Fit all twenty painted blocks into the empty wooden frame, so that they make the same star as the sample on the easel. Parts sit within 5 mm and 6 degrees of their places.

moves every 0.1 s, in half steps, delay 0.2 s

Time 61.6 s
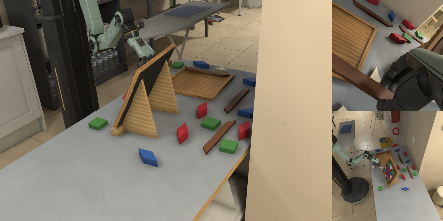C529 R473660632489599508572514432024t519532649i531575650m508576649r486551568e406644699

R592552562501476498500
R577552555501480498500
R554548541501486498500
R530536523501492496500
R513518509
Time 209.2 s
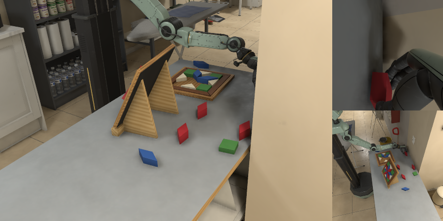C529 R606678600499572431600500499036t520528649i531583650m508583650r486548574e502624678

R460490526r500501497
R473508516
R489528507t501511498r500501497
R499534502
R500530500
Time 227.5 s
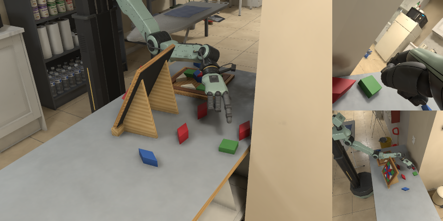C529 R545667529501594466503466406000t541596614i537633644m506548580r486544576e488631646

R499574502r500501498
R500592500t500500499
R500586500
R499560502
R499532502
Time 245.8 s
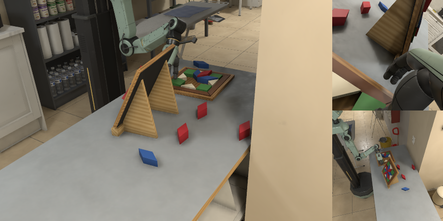C529 R499675637500600501451501413066t520514649i531599650m508599650r486549579e446654709

R500486503
R500488500
hold
hold
hold
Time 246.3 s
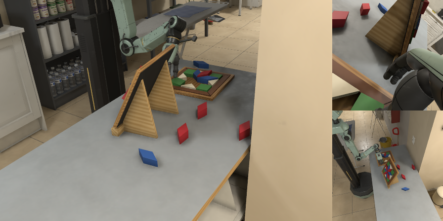C529 R499673637500600500451500413066t520514649i531599650m508599650r486549579e446654708

R500494500
R500488500
R500488500
R500492500
R500496500
R500498503
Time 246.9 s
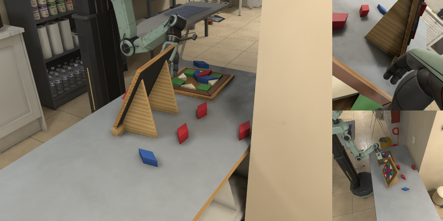C529 R499671637500600500451500413066t520514649i531599650m508599650r486549579e447654708

hold
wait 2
R500502500
R500508500
R500512500
R500512500
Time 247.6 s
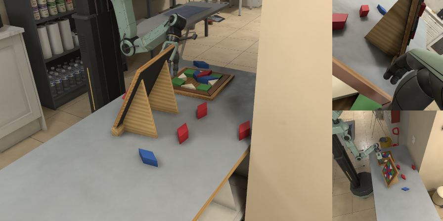C529 R499671637500600500451500413066t520514649i531599650m508599650r486549579e447654708

R500510500
R500510500
R500510500
R500512500
R500506500
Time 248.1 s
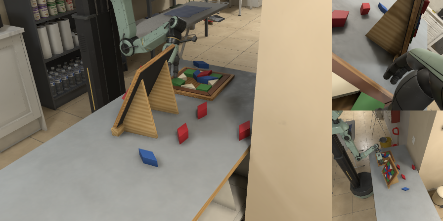C529 R499674637500600500451500413066t520514649i531599650m508599650r486549579e446654709

R500498500
R500494500
R500490500
hold
hold
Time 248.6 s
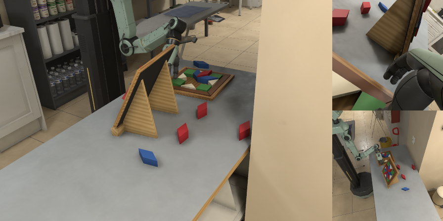C529 R499675637500600500451500413066t520514649i531599650m508599650r486549579e446654709

hold
R500494500
R500486500
R500486500
R500490500
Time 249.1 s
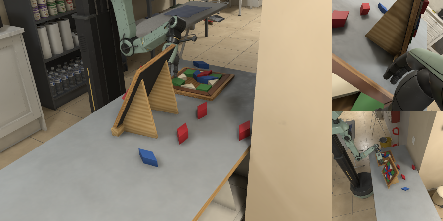C529 R499673637500600500451500413066t520514649i531599650m508599650r486549579e446654709

R500494500
hold
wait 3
R500502500
R500506500
R500510500
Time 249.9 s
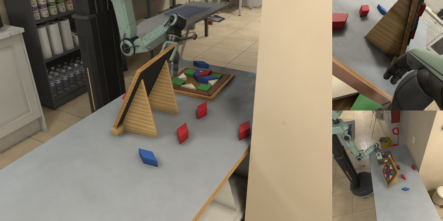C529 R499671637500600500451500413066t520514649i531599650m508599650r486549579e447654708

R500512500
R500512500
R500512500
R500510500
R500510500
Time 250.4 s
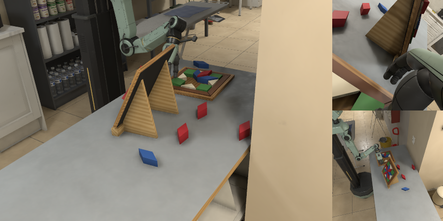C529 R499674637500600500451500413066t520514649i531599650m508599650r486549579e446654708

R500510500
hold
R498500499
R500496500t500499500
R500494500
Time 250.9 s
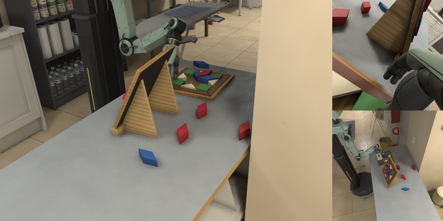C529 R499675637501600501451501413066t520514649i531599650m508599650r486549579e445654709

hold
hold
hold
R500498500
R500488500e500490500
R500472500e500472500
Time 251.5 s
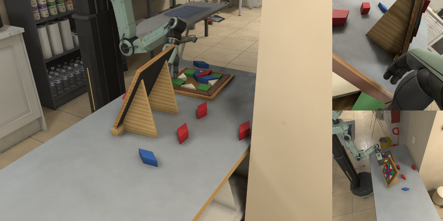C529 R499674637500600500451500413067t519513649i531599650m508599650r486549579e446654709

R500460500e501460498
R500454500e504458498
R500452500e504460498
R500458500e501460498
R500474500e495460503
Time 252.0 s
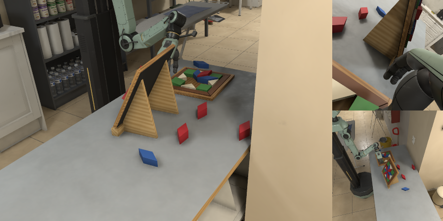C529 R499666637500600500451500413067t519513649i531599650m508599650r486549579e446646708

hold
hold
hold
hold
R500498500
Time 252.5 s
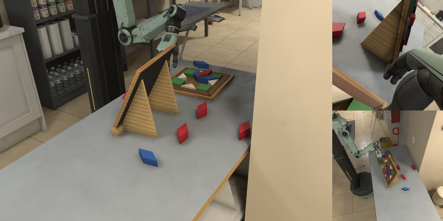C529 R499660637500600500451500413067t519513649i531599650m508599650r486549579e445639709

R505504504
R519526518t500504500i500498500m500497499
R529546530500502497500t500502500m500498500
R534554534t500504500m500498500
R529548527500502497500t500499500
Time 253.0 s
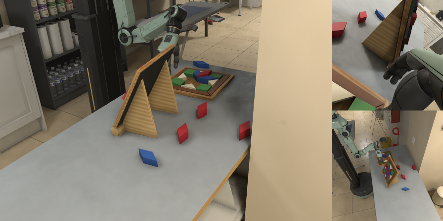C529 R500661638500600500451500413067t519513649i531599650m508599650r486549579e445639709

R515526516t500499500
Rt500499500
Rm500501500
hold
R500504500
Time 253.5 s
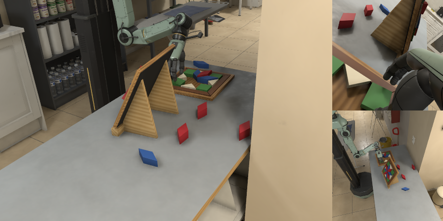C529 R507672645502600499449500414063t519515649i531597650m508597650r486549579e444639710

R501518498501500498500
R500528497
R498530499
R500524500
R499516502
